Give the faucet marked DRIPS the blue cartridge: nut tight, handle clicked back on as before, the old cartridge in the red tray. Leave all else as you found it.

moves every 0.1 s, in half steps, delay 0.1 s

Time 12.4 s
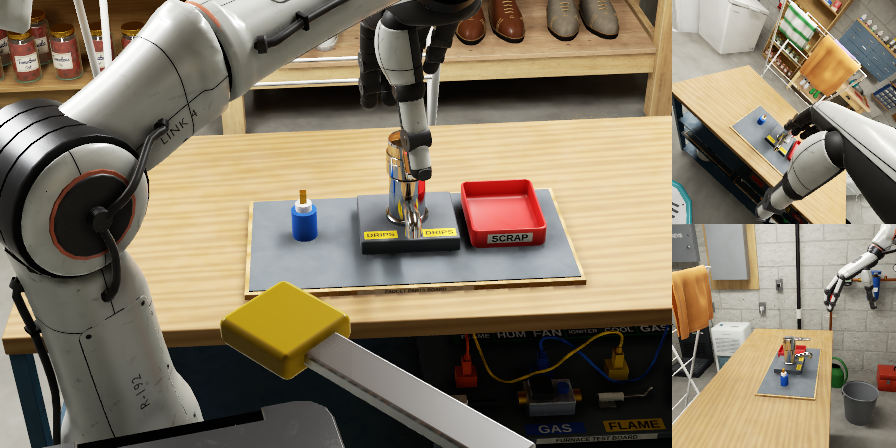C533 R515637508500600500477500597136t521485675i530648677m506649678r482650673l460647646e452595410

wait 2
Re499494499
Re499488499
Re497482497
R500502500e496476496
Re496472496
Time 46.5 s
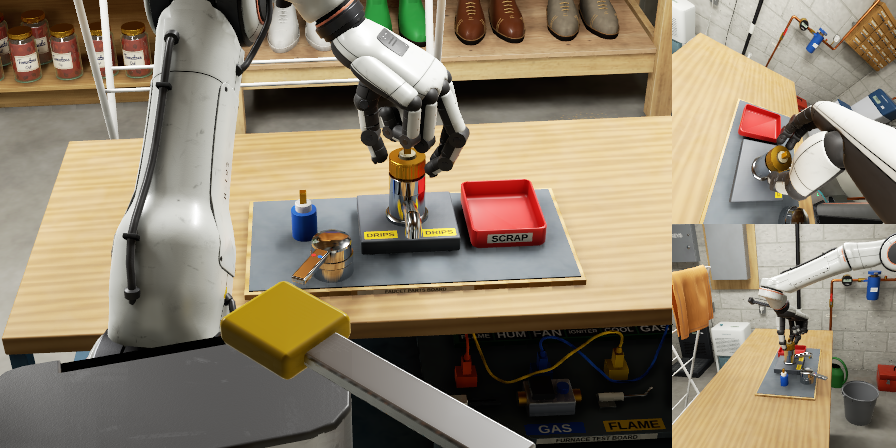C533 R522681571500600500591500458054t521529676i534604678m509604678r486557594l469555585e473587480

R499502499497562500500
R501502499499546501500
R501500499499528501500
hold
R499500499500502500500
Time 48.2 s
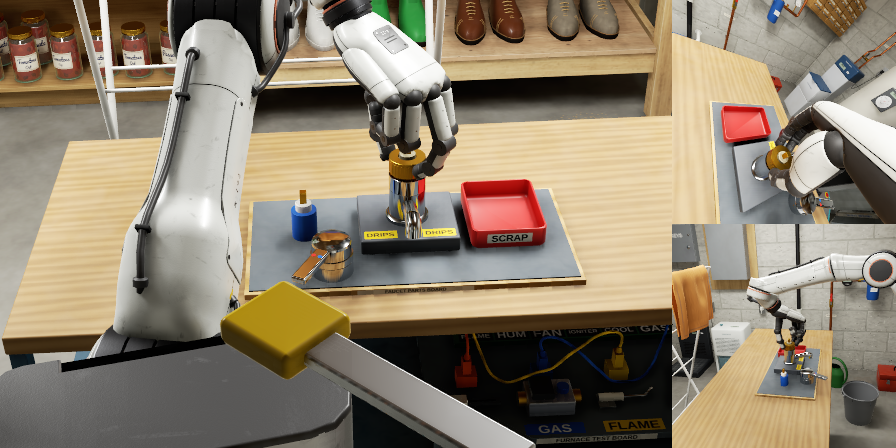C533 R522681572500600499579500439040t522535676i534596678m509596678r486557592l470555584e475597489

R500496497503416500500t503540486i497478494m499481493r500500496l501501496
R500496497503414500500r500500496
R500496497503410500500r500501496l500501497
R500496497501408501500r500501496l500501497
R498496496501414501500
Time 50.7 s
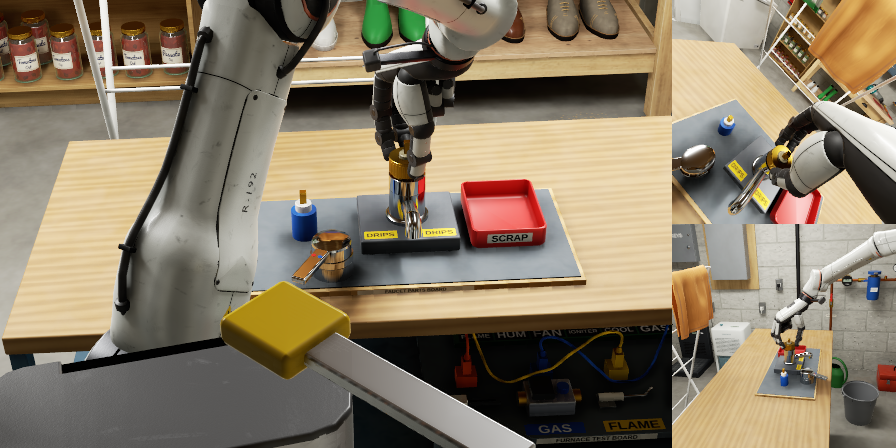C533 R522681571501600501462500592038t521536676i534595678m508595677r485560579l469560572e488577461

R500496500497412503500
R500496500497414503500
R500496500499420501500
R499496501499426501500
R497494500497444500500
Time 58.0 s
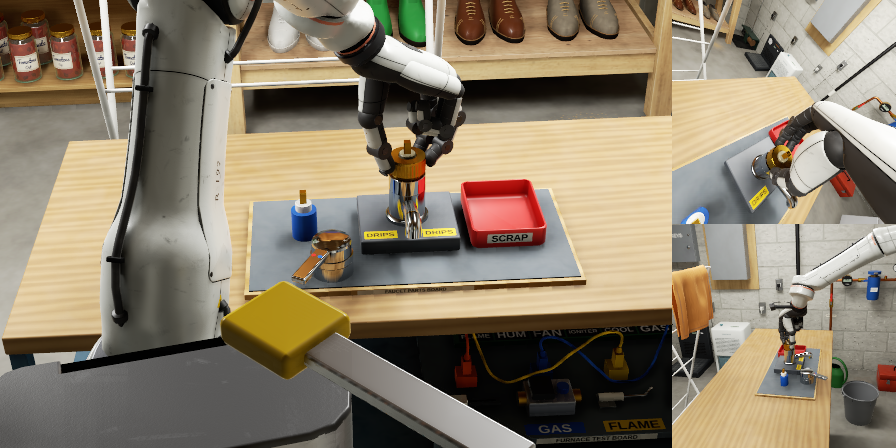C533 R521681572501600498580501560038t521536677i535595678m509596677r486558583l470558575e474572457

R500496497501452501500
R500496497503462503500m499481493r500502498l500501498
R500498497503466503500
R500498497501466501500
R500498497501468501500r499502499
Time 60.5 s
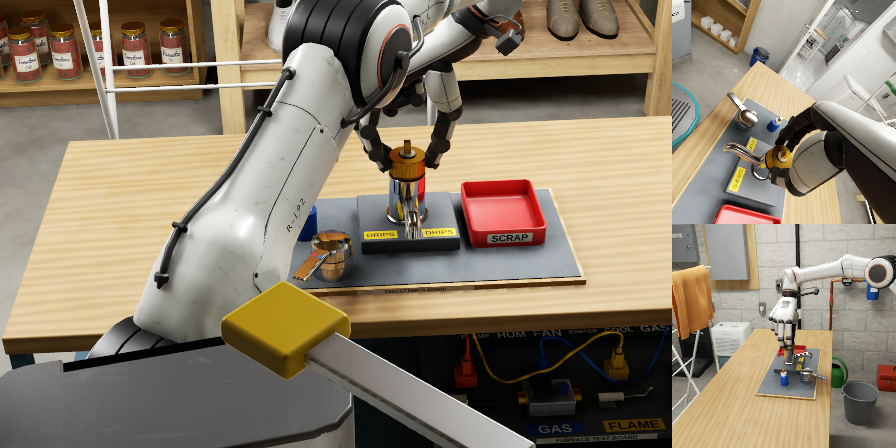C533 R522681571500600501400500507038t523536677i535596678m509596677r485561579l469559572e502607486

R497488497
hold
hold
R497492497t502526493i497486497m500489496
R497494497t500505499i500498499m500498499
R497496497500504500500t500499500i500501500m500501500
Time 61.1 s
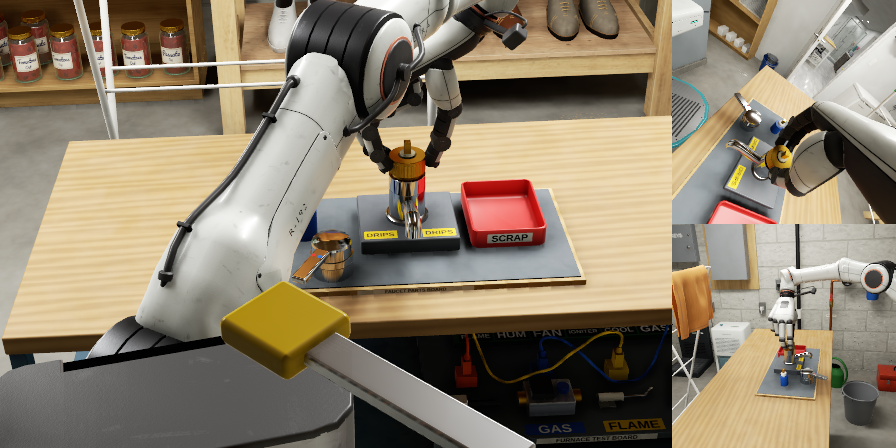C533 R522681571500600500400500503040t523535677i534596678m509596678r485561579l469559572e503608487

R499496499500510500500t500499500i500501500m500501500
R499496499500526500500t500499500i500502500m500502500
R499498499500544500500t500499500i500503500m500503500
R498498496500562500500t500494499i500507500m500507500r500498503l501498503
R500498494501576499500t500495499i499506500m500505500r500498505l500498505
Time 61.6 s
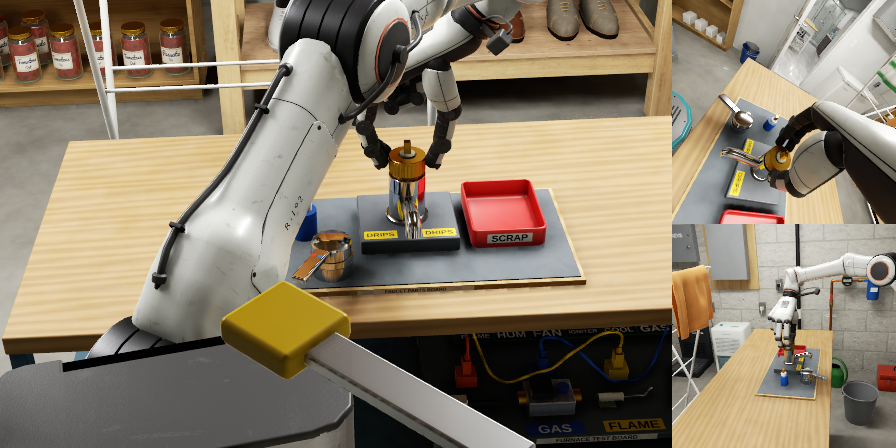C533 R522680572499600499406500534049t522530677i535601678m509601678r485560580l469559572e501598480

R498496496503582497500t499496499r501496506l501497508
R498498496503586497500t499500500m500501500r500498508l501498507
R500498494503586497500t499502500r500499505l501500504
R500498494503582497500r500500503l501500502
R500496494503578497500r500500503l501500502
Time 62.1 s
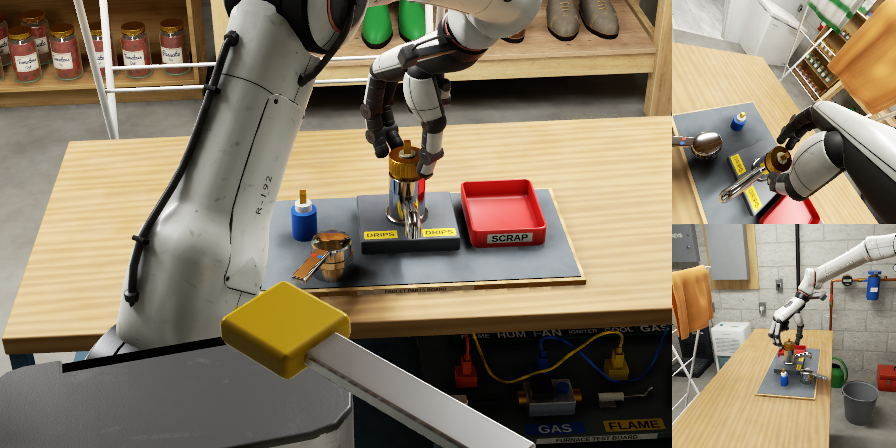C533 R522680572499600499457500590055t521528676i534605678m509604678r486557589l469556581e490579463

R498498496503568497500r500500503l500500502
R497498497503554497500r500500503l500500502
R498500496500544497500r500500502l501499502
R498500496498542496500r500500502
R500498497498540496500
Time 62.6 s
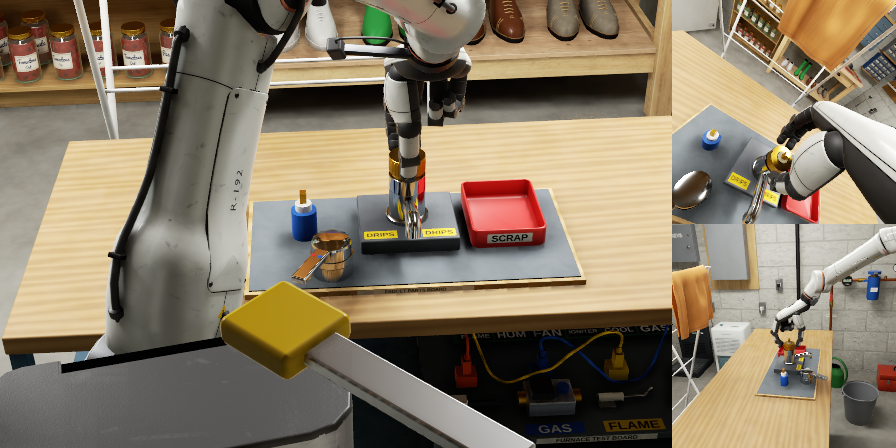C533 R522680571499600500508500600054t521529676i534605678m509604678r486557593l470555585e481572455

R499498499500538497500
R499498499500536497500
R499498499500534497500
R499500499500532497500
R499498499500532497500
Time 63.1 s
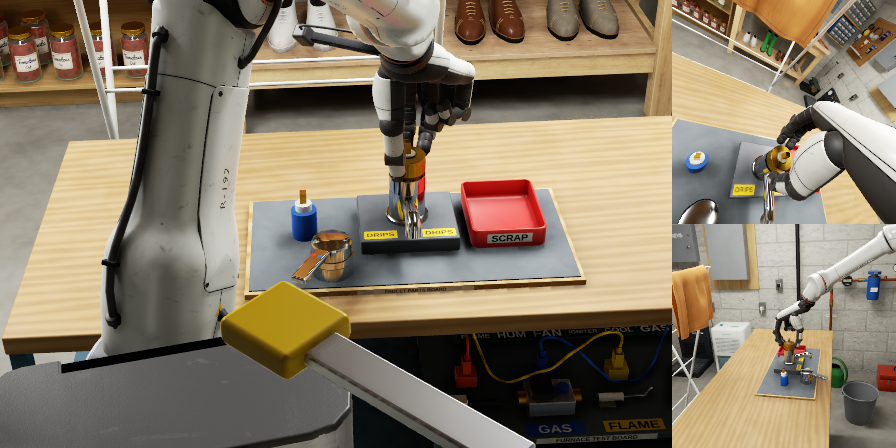C533 R522680572499600500538501592054t521529676i534605678m509604678r486557594l470555585e478571454

R499498499500532497500
R500498497500536497500
R500498497500542497500
R500498500498544496500
R500498500497544497500
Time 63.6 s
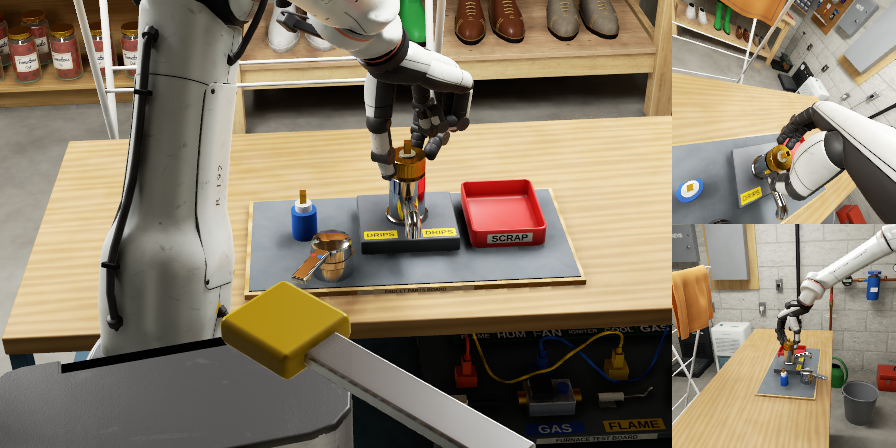C533 R521680571500600500571500571054t521529676i534605678m509604678r486557594l470555585e474571455

R500498500499552499500
R501500499500570497500
R500498500498584496500
R499498501497590497500
R499500499497592497500
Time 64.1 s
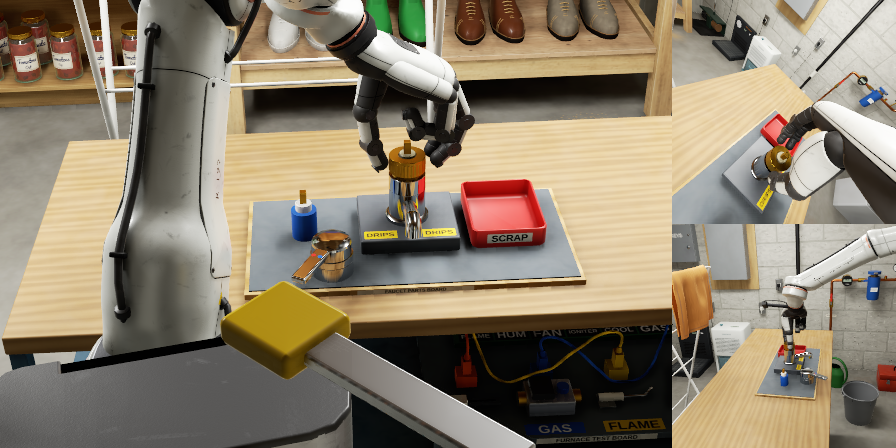C533 R522680572500600501598500520054t521529676i534605678m509604678r486557594l470555585e472575464

R499500499499592499500
R500500500497586500500
R501500499497580500500
R500502497497572500500
R500502497497558500500
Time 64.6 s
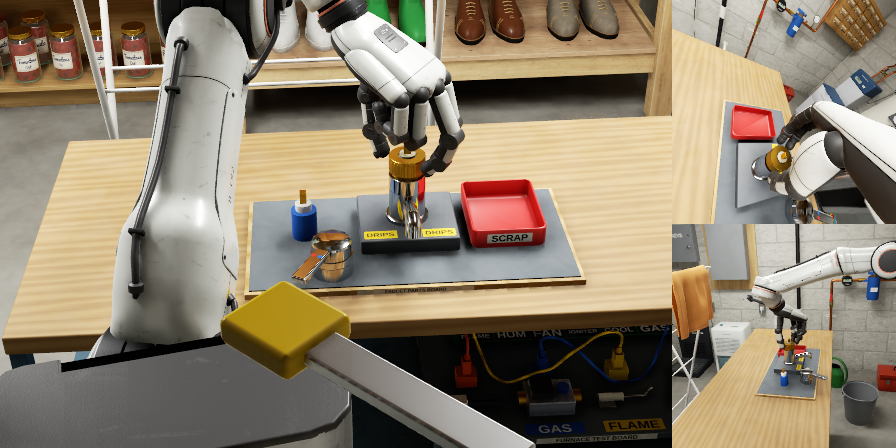C533 R521680572500600501581501442054t521529676i534605678m509604678r486557594l470555585e474592485

R501502499497538500500
R501500499499522501500
R500500497500510500500
hold
hold
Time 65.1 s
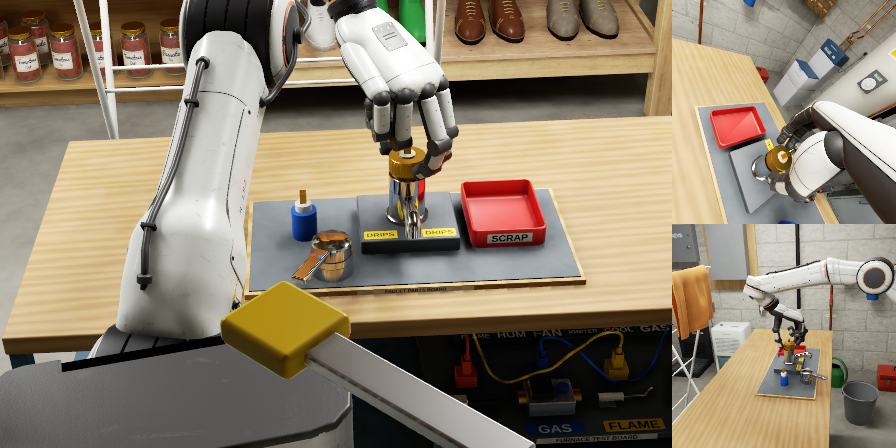C533 R522680572500600500563500422054t521529676i534605678m509604678r486557594l470555585e477604493

hold
Rt500504500i500495500m500495500
hold
R499496499500498500500i500495500m500495500
Rt500503500i500495500m500495500
R500498497500494500500t500503500i500495500m500495500
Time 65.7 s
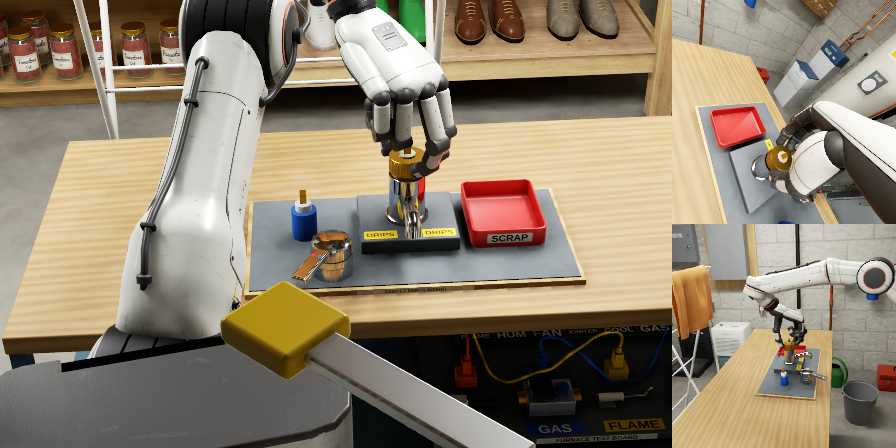C533 R522680572500600500564500423045t521533676i534599678m509599678r486557594l470555585e477603493

R500498497500488500500i500499500m500500499
R499498499500472500500t500506499i499496499m500497499r500500499
R499498499500452500500t502522495i498489497m499490496r500501496l500501497
R498496496500436500500t503536489i498481495m499481494r500500496l501500496
R498496496501424499500t503540487i498480494m499480493r500500496l501501496
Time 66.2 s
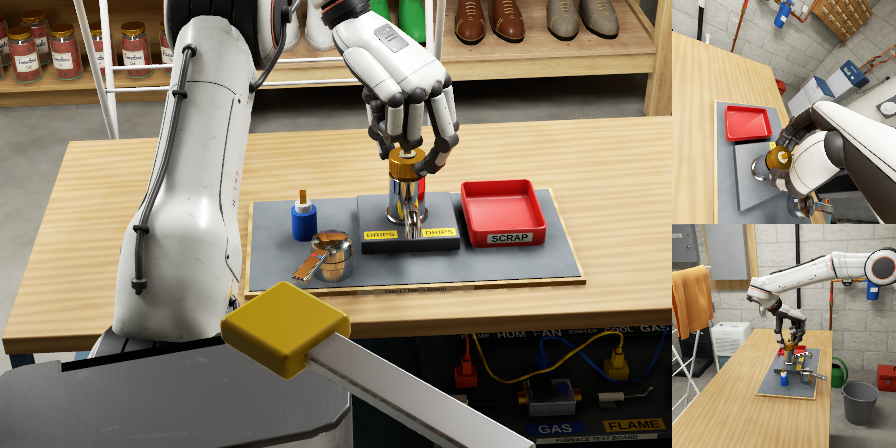C533 R522681572500600499586500450039t522535676i534596678m508596677r486557591l470556582e474592485

R500496497503418500500t503540487i497479494m500480493r500500496l501501496
R500496497501414501500t503541486i497480494r500500496l501501496
R498496496501410501500r500501496
R498498496503408500500r500501496l500501497
R498498496503412500500
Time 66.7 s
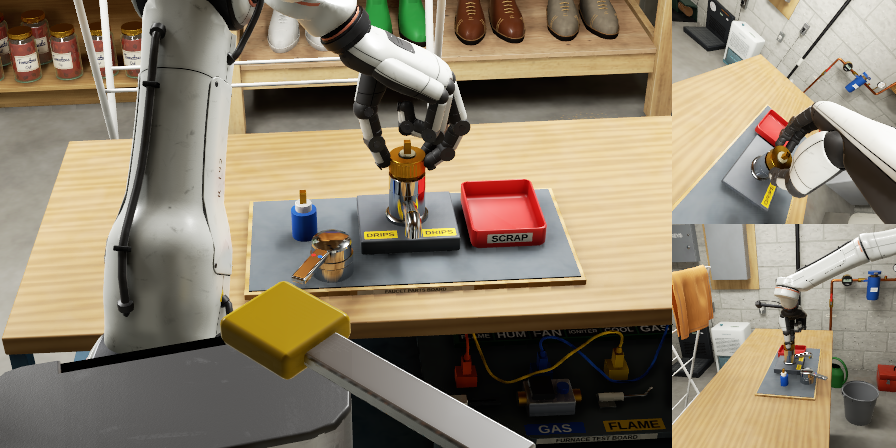C533 R522680572500600498596500529038t522535676i534595678m509596677r486558585l470557577e472576465

R498498496503424500500r499501496l500501497
R498498496503436503500
R498498496503442503500r499501497l500501497
R500498497501452501500
R500498497501460501500r500502499l500501499
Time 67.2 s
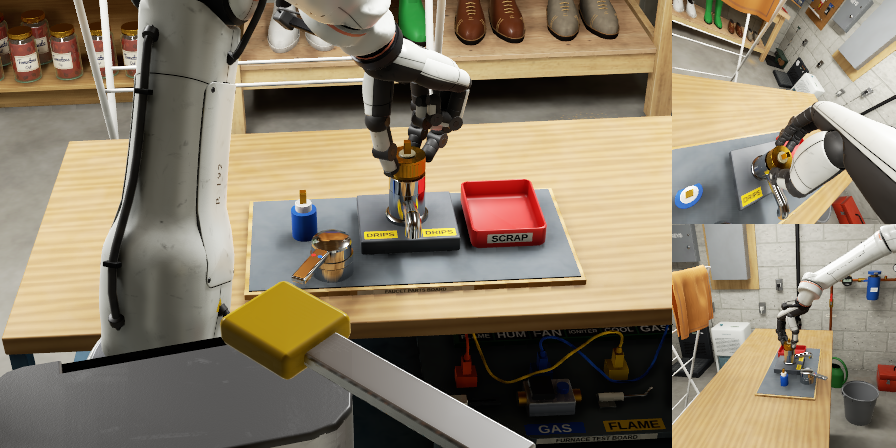C533 R521680572501600499562500579038t521536676i534595678m509596678r486559580l469559573e475571455

R500498497501466501500
R500498497501468501500
R500498497500466503500r499502499
R500498497500466503500
R500498497501466501500
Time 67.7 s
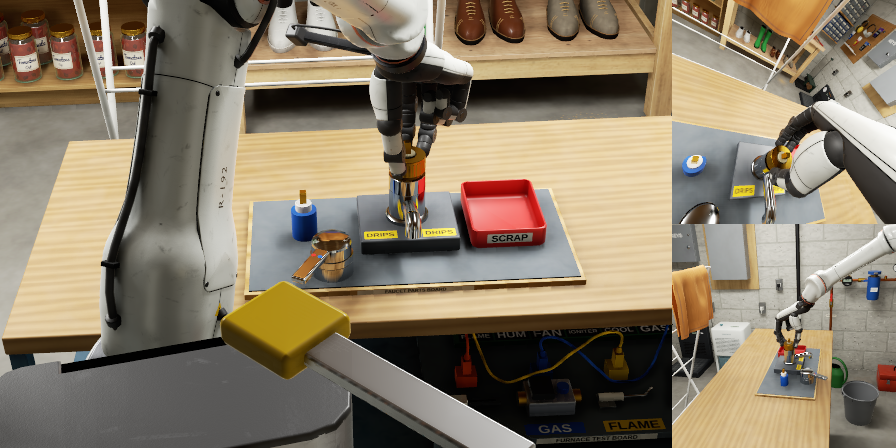C533 R522680572501600499537500593038t521536676i534595678m509596678r486561580l469559573e477571453

R500498497501466501500
R500498497500466503500
R500498497500464503500
R499498499500464503500
R499498499500456503500
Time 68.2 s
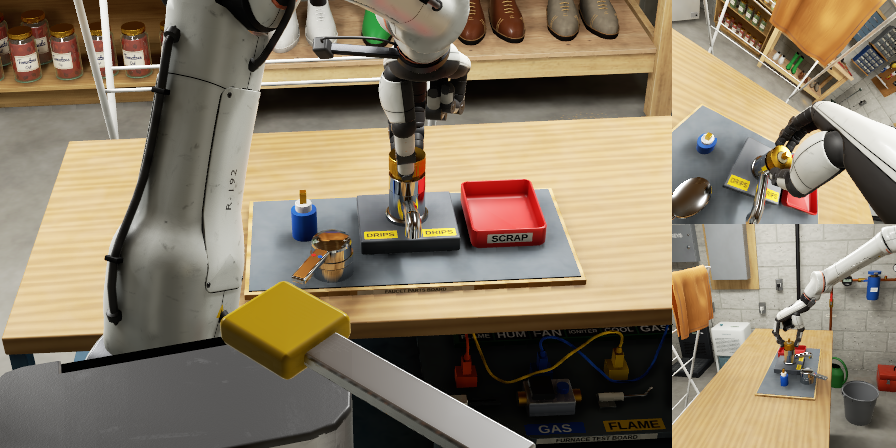C533 R522680572501600500501500600038t521535676i534595678m509596678r485561579l469559572e482572455

R499498499500446503500
R499496499500440503500
R500496500500434503500
R500496500499422501500
R500496500499412501500
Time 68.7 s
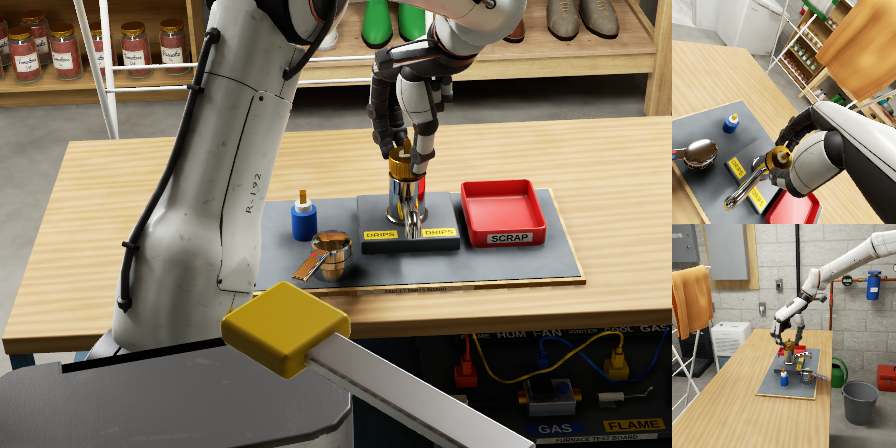C533 R522680571502600501444500583038t522535676i534595678m509595678r485561579l469559572e491580465

R500496500500414503500
R500496500497416503500
R500498500497422503500
R500500500496430502500
R500498500496448502500
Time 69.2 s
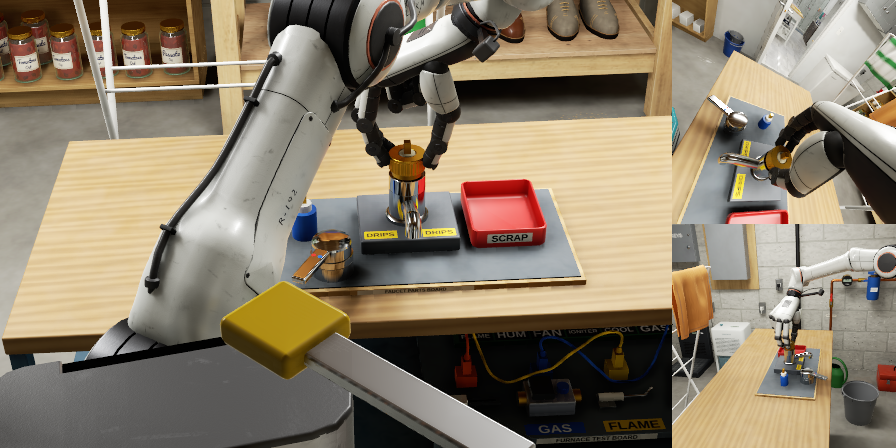C533 R522680571500600502404500527038t522535676i534595678m509596678r485561579l469559572e500596478

R497496500497468500500
R497494500497480500500
R499492499497488500500
hold
hold
